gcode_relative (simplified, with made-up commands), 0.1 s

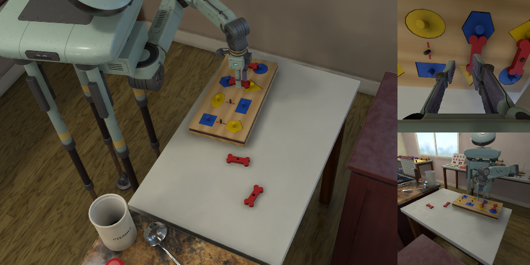R 560 94 98, 0 0 -100, 10 100 0, 33. Base. Camera 850 -1255 1501, -22 59 -78, 97 22 -10

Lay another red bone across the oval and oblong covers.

G91 G1 X6.3 Y-21.9 Z0.4 A0.0 B0.0 C3.4 S40.1
